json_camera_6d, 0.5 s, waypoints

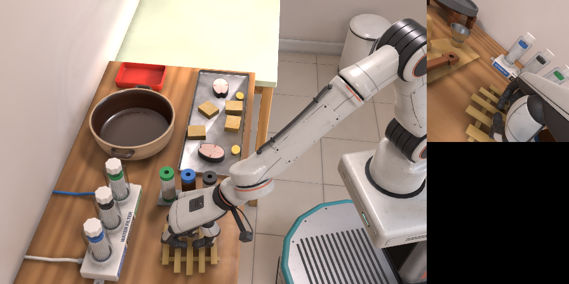R -56 265 1162, -2 67 74, -100 0 -3, 0, tips 25 54 153, 26 86 156, 9 62 98, -14 57 87, -30 57 78. Base. Camera 1048, 1 -67 -74
{"arm": {"position": [-0.056, 0.265, 1.162], "rotation": [0.014, 0.745, -0.667, -1.000, -0.004, -0.025], "gripper": 0.000, "thumb": [0.025, 0.054, 0.153], "index": [0.026, 0.086, 0.156], "middle": [0.009, 0.062, 0.098], "ring": [-0.014, 0.057, 0.087], "little": [-0.030, 0.057, 0.078]}, "base": [0.000, 0.000, 0.000]}

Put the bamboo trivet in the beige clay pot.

{"arm": {"position": [-0.056, 0.247, 1.142], "rotation": [-0.021, 0.746, -0.666, -1.000, -0.029, 0.000], "gripper": 0.000, "thumb": [0.025, 0.058, 0.153], "index": [0.026, 0.081, 0.154], "middle": [0.009, 0.064, 0.090], "ring": [-0.015, 0.058, 0.081], "little": [-0.030, 0.059, 0.072]}, "base": [0.000, 0.000, 0.000]}
